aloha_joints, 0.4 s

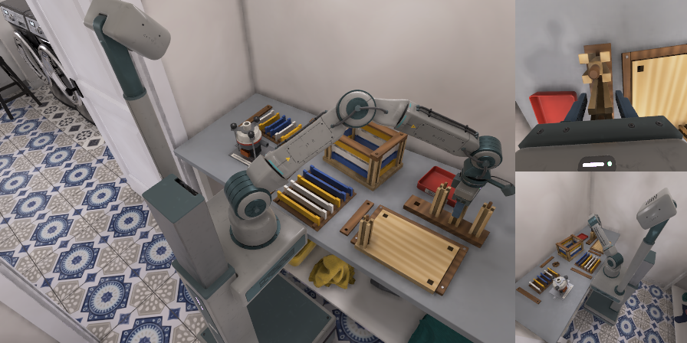R joints 21 58 -46 70 41 68 22, 511 -449 96, 0 0 -100, -100 1 0, 53. Torso joints 543. Base. Camera -329 -557 975, 45 57 -69, 70 -71 -13
[0.372, 1.010, -0.805, 1.222, 0.716, 1.193, 0.390, 0.48, 0.543, 0.000, 0.000, 0.000]

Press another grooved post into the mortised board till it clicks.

[0.372, 1.010, -0.804, 1.221, 0.716, 1.194, 0.391, 0.18, 0.543, 0.000, 0.000, 0.000]
